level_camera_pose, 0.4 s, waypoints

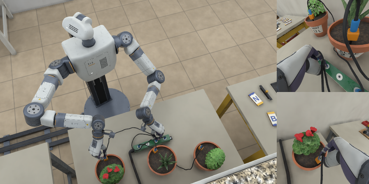R -210 1317 319, 29 94 -18, -52 0 -85, 0, tips 16 39 123, 16 55 125, 6 44 66, -10 41 58, -21 40 53. L 100 1453 465, -7 94 -34, -98 0 20, 0, tips 16 -39 123, 17 -54 125, 6 -44 66, -10 -41 58, -21 -40 53. Base. Camera 1540, -1 87 49, 100 1 0
R447829330529594482448500415000t500500500i500500500m500500500r500500500l500500500 L525863366493594466402500520000t500500500i500500500m500500500r500500500l500500500 B500500500

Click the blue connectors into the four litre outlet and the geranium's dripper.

R447831330529594482448500415000t501515495i503484494m500501497r499501498l500501498 L525865366493594466402500520000t500492498i501509497m500499497r499498498l500499499
